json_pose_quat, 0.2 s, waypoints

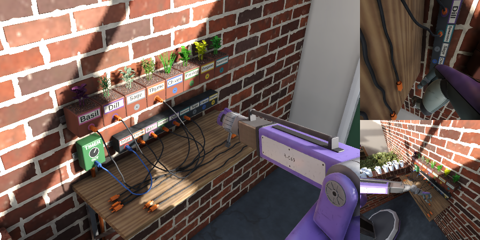R 656 -392 68, -5 -82 -57, 100 -4 -3, 7, tips 15 29 122, 15 66 123, 6 36 87, -9 31 79, -18 32 70. Base. Camera -41 696 878, 58 -62 -53, -73 -68 0
{"arm": {"position": [0.656, -0.392, 0.068], "rotation": [0.311, 0.633, 0.620, -0.344], "gripper": 0.007, "thumb": [0.015, 0.029, 0.122], "index": [0.015, 0.066, 0.123], "middle": [0.006, 0.036, 0.087], "ring": [-0.009, 0.031, 0.079], "little": [-0.018, 0.032, 0.070]}, "base": [0.000, 0.000, 0.000]}

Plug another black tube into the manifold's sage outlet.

{"arm": {"position": [0.656, -0.392, 0.048], "gripper": 0.008, "thumb": [0.015, 0.028, 0.122], "middle": [0.007, 0.036, 0.087], "ring": [-0.009, 0.031, 0.078], "little": [-0.017, 0.032, 0.070]}}
